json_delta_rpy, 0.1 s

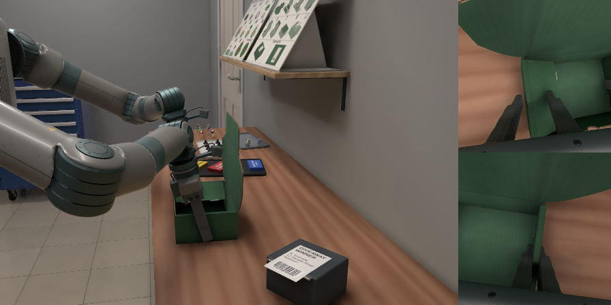R 617 -32 820, 26 4 -97, 14 -99 0, 9. L 582 184 869, 29 -13 -95, 14 -97 18, 48. Base. Camera 666 -987 1298, 1 96 -27, 100 -1 -1

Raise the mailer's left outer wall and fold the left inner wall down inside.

{"right": {"position": {"x": -0.2, "y": 0.4, "z": 0.2}, "grip": 0.00}, "left": {"position": {"x": 0.5, "y": 0.2, "z": -9.1}, "rotation": {"roll": 4.5, "pitch": 0.6, "yaw": 0.0}}}
